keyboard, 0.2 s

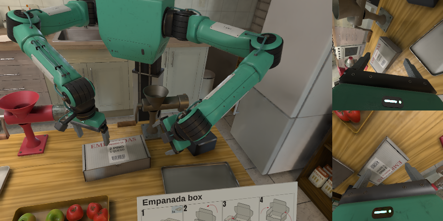R -228 537 575, 4 99 13, -95 -1 33, 100. L 21 530 581, -41 75 52, 48 66 -58, 100. Base. Camera 717, 4 57 82, 100 -7 0

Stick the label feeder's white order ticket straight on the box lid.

L> w2
